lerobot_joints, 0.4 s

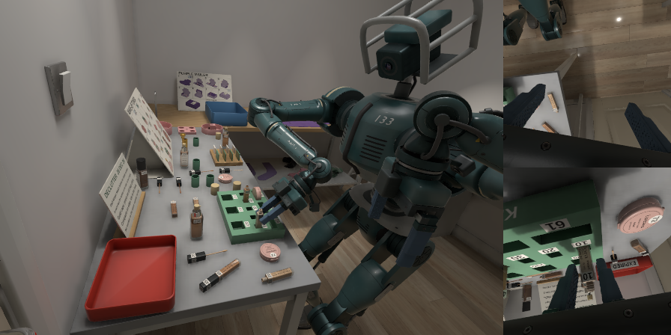R joints 88 4 -110 116 36 -96 118, 417 38 869, 75 0 -67, 0 100 0, 26. L joints 121 81 -95 127 110 -107 29, 309 330 1037, 0 0 -100, 34 94 0, 110. Torso joints 340. Base. Camera 669 584 1305, -31 -85 -43, -95 29 11
{"right_j1.pos": 88.0, "right_j2.pos": 3.9, "right_j3.pos": -109.7, "right_j4.pos": 115.9, "right_j5.pos": 36.1, "right_j6.pos": -95.7, "right_j7.pos": 118.3, "right_grip.pos": 24, "left_j1.pos": 121.3, "left_j2.pos": 81.2, "left_j3.pos": -95.0, "left_j4.pos": 127.1, "left_j5.pos": 110.2, "left_j6.pos": -107.4, "left_j7.pos": 28.9, "left_grip.pos": 100, "t1.pos": 340.3, "forward.pos": 0.0, "left.pos": 0.0, "turn_left.pos": 0.0}

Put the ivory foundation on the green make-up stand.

{"right_j1.pos": 89.1, "right_j2.pos": 4.5, "right_j3.pos": -107.8, "right_j4.pos": 116.9, "right_j5.pos": 37.7, "right_j6.pos": -96.4, "right_j7.pos": 117.4, "right_grip.pos": 22, "left_j1.pos": 121.3, "left_j2.pos": 81.2, "left_j3.pos": -95.0, "left_j4.pos": 127.1, "left_j5.pos": 110.2, "left_j6.pos": -107.4, "left_j7.pos": 28.9, "left_grip.pos": 100, "t1.pos": 340.4, "forward.pos": 0.0, "left.pos": -0.2, "turn_left.pos": 0.0}
